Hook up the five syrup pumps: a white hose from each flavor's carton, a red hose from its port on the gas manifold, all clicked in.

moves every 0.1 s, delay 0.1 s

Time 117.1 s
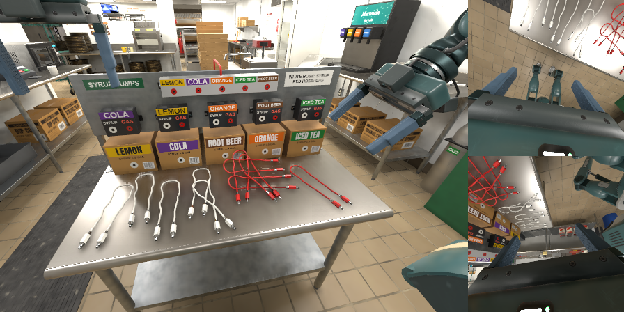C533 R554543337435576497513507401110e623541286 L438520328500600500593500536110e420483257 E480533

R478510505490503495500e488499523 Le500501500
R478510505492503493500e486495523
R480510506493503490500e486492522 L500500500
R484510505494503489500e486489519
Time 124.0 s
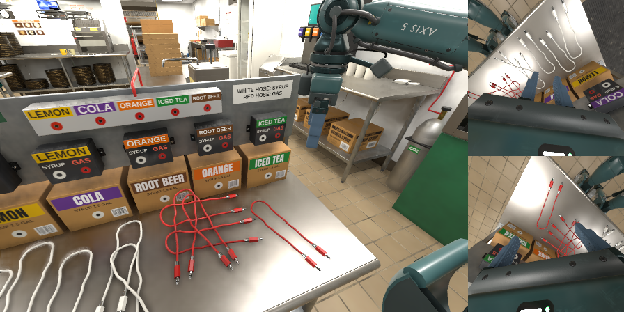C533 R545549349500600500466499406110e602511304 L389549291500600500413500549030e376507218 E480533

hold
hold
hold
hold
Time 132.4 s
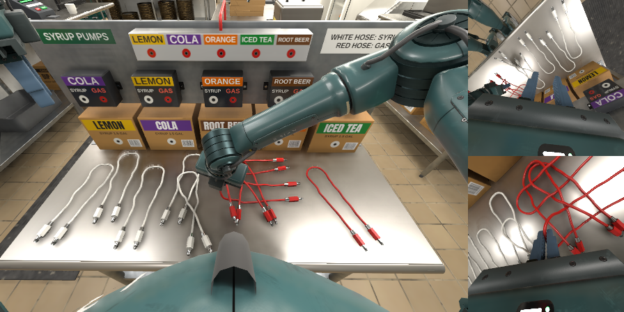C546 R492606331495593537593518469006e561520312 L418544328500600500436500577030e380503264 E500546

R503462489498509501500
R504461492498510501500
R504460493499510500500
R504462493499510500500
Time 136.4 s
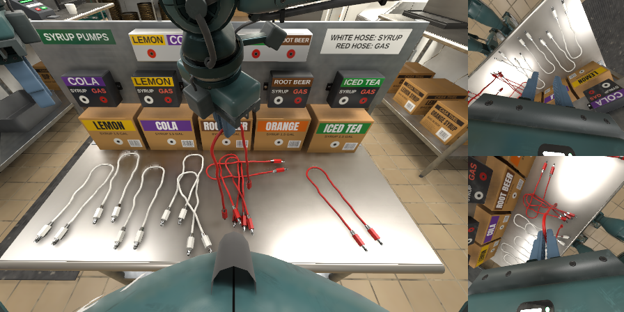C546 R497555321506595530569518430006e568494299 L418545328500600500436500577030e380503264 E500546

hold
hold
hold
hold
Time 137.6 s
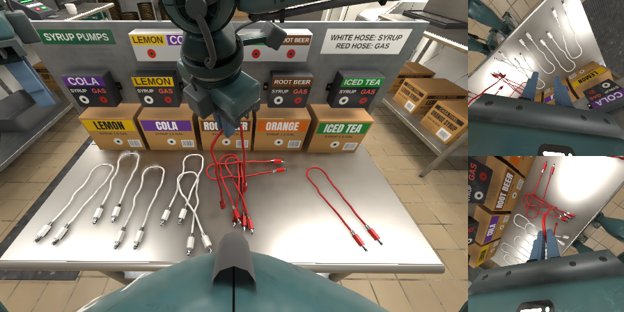C546 R497555321506595530569518430006e568494299 L418545328500600500436500577030e380503264 E500546

hold
hold
hold
hold
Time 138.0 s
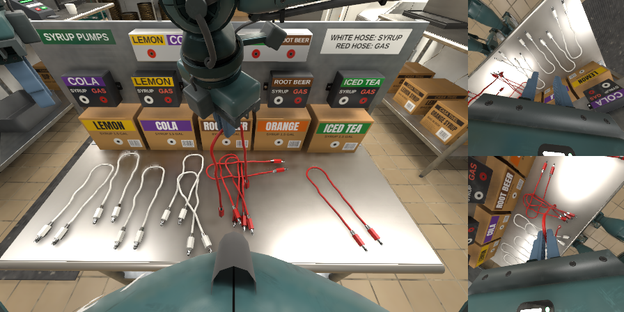C546 R497555321506595530569518430006e568494299 L418545328500600500436500577030e380503264 E500546

hold
hold
hold
hold
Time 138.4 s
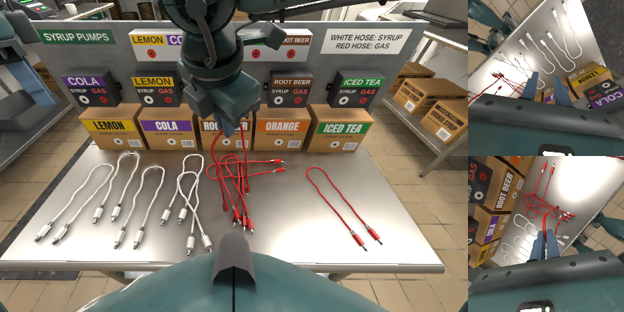C546 R497555321506595530569518430006e568494299 L418545328500600500436500577030e380503264 E500546

hold
hold
hold
hold
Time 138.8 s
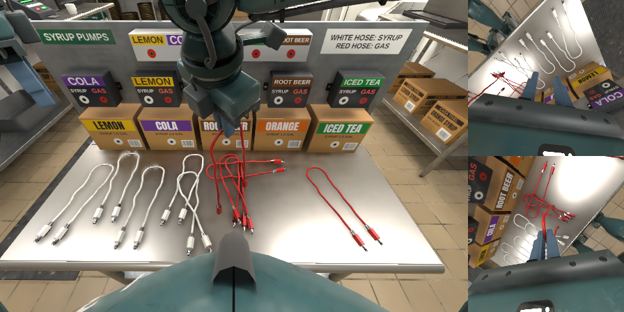C546 R497555321506595530569518430006e568494299 L418545328500600500436500577030e380503264 E500546

hold
hold
hold
hold
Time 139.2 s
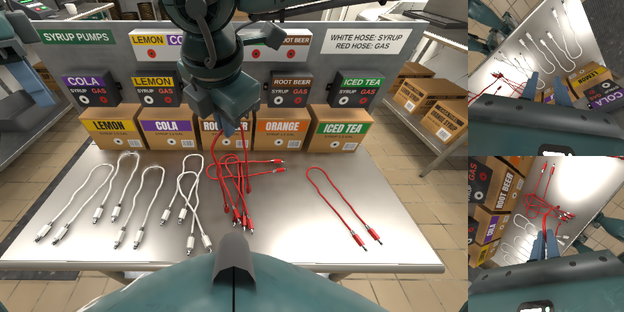C546 R497555321506595530569518430006e568494299 L418545328500600500436500577030e380503264 E500546

hold
hold
hold
hold
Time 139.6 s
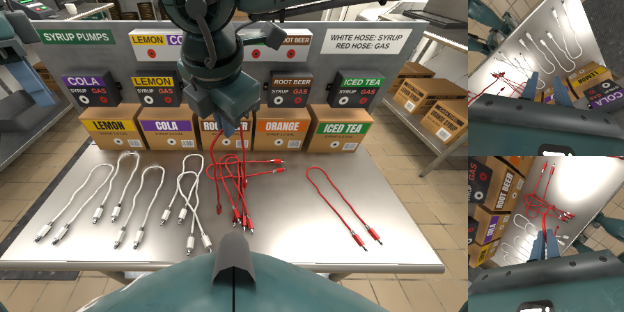C546 R497555321506595530569518430006e568494299 L418545328500600500436500577030e380503264 E500546

hold
hold
hold
hold
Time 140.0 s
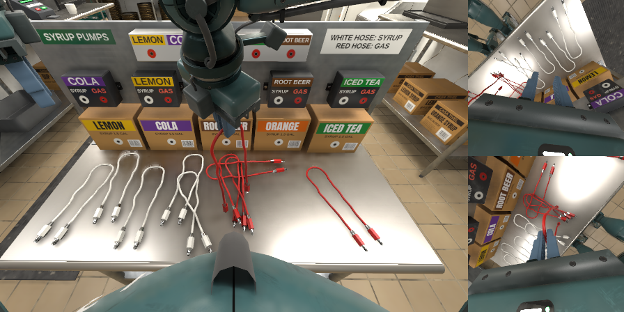C546 R497555321506595530569518430006e568494299 L418545328500600500436500577030e380503264 E500546

hold
hold
hold
hold
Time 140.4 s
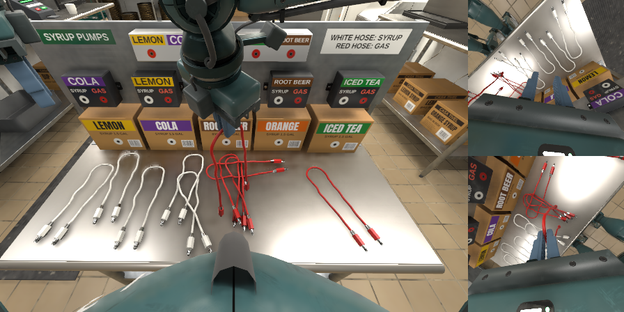C546 R497555321506595530569518430006e568494299 L418545328500600500436500577030e380503264 E500546

hold
hold
hold
hold
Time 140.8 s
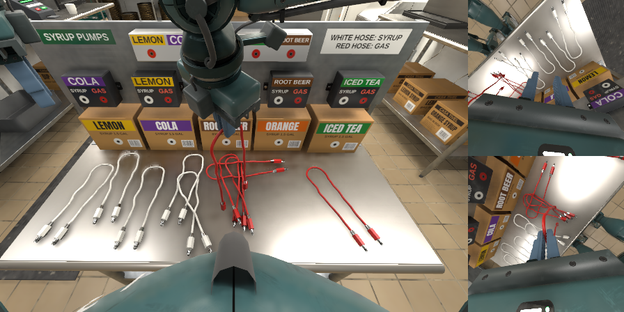C546 R497555321506595530569518430006e568494299 L418545328500600500436500577030e380503264 E500546

hold
hold
hold
hold
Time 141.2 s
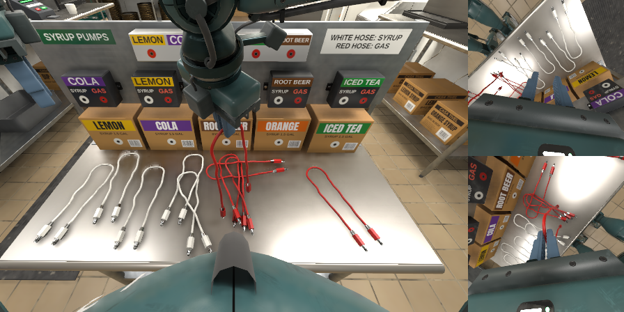C546 R497555321506595530569518430006e568494299 L418545328500600500436500577030e380503264 E500546

hold
hold
hold
hold
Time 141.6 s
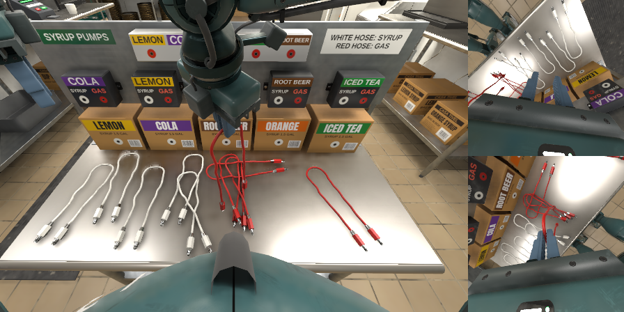C546 R497555321506595530569518430006e568494299 L418545328500600500436500577030e380503264 E500546

hold
hold
hold
hold
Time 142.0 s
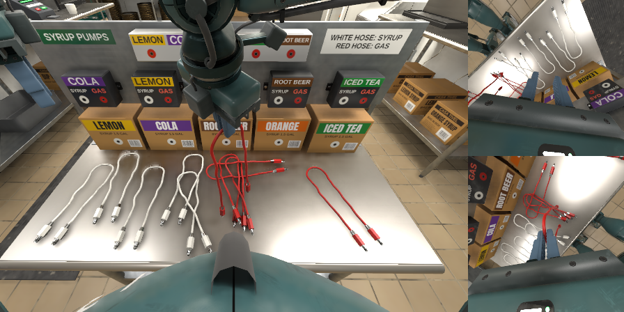C546 R497555321506595530569518430006e568494299 L418545328500600500436500577030e380503264 E500546

hold
hold
hold
hold
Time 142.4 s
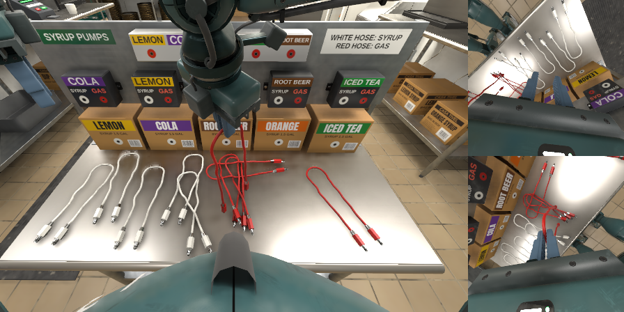C546 R497555321506595530569518430006e568494299 L418545328500600500436500577030e380503264 E500546

hold
hold
hold
hold
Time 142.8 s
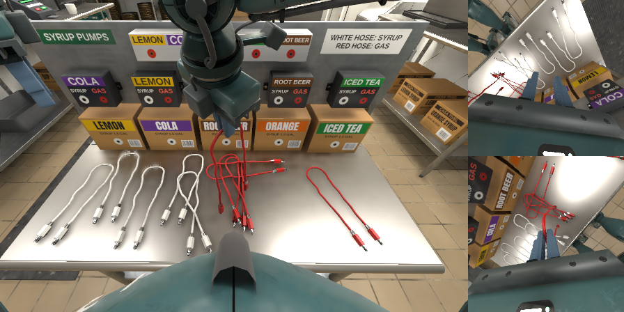C546 R497555321506595530569518430006e568494299 L418545328500600500436500577030e380503264 E500546

hold
hold
hold
hold
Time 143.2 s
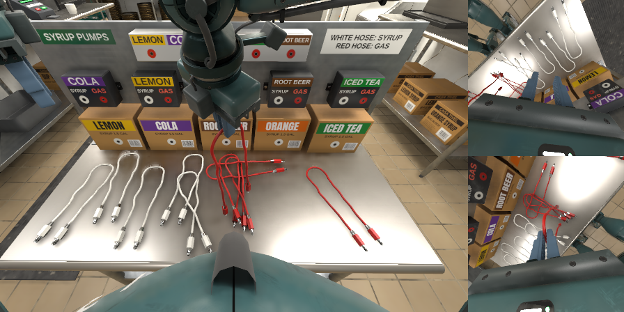C546 R497555321506595530569518430006e568494299 L418545328500600500436500577030e380503264 E500546

hold
hold
hold
hold
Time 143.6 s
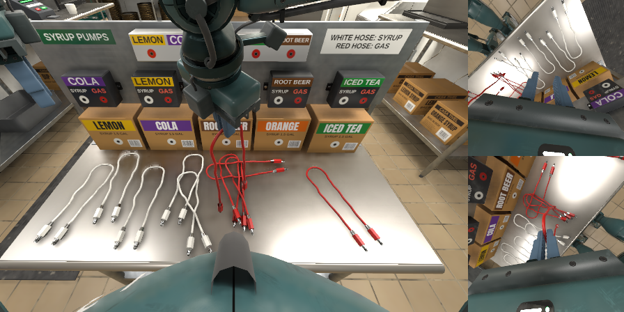C546 R497555321506595530569518430006e568494299 L418545328500600500436500577030e380503264 E500546

hold
hold
hold
hold
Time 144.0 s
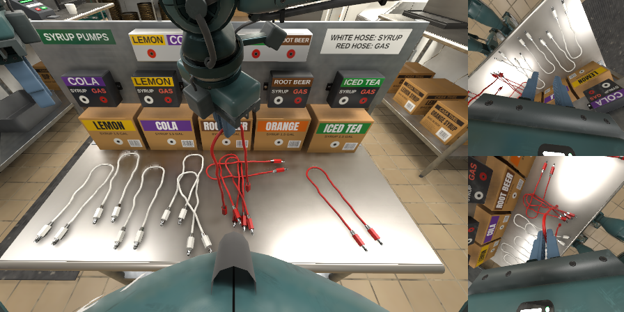C546 R497555321506595530569518430006e568494299 L418545328500600500436500577030e380503264 E500546

hold
hold
hold
hold
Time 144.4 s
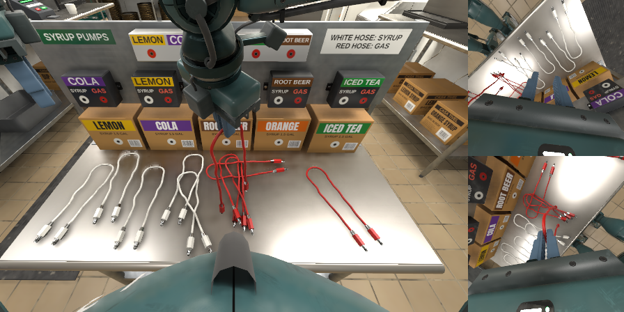C546 R497555321506595530569518430006e568494299 L418545328500600500436500577030e380503264 E500546

hold
hold
hold
hold
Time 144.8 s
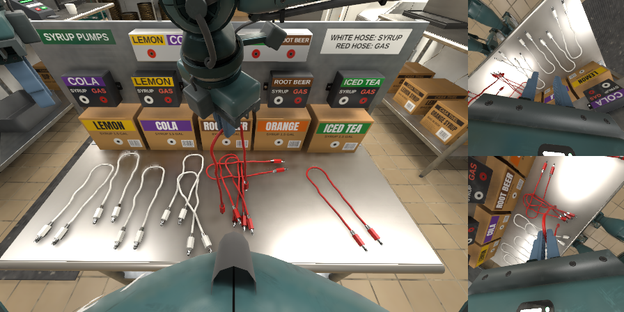C546 R497555321506595530569518430006e568494299 L418545328500600500436500577030e380503264 E500546

hold
hold
hold
hold
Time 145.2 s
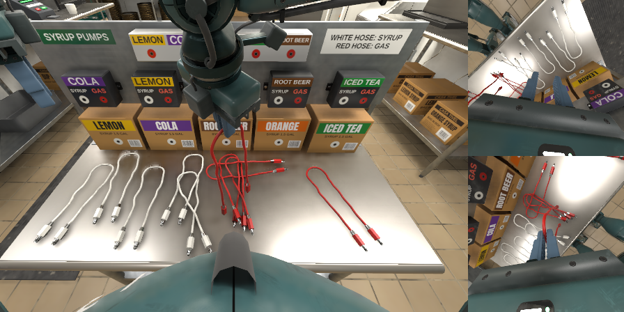C546 R497555321506595530569518430006e568494299 L418545328500600500436500577030e380503264 E500546

hold
hold
hold
hold
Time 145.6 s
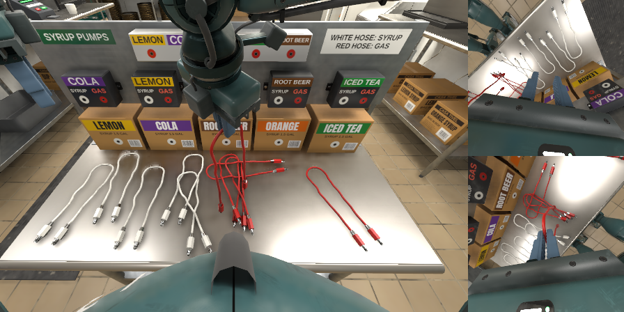C546 R497555321506595530569518430006e568494299 L418545328500600500436500577030e380503264 E500546

hold
hold
hold
hold
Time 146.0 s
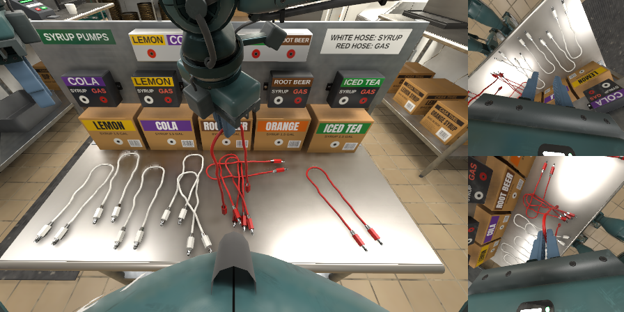C546 R497555321506595530569518430006e568494299 L418545328500600500436500577030e380503264 E500546

hold
hold
hold
hold
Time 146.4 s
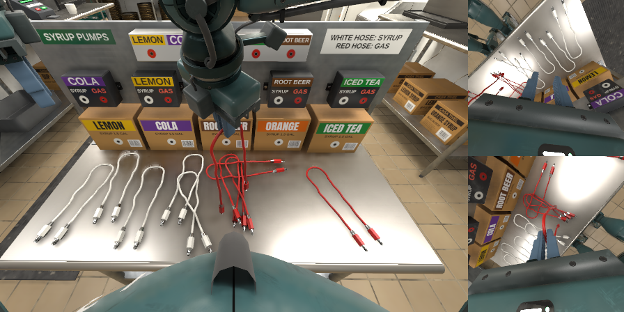C546 R497555321506595530569518430006e568494299 L418545328500600500436500577030e380503264 E500546

hold
hold
hold
hold
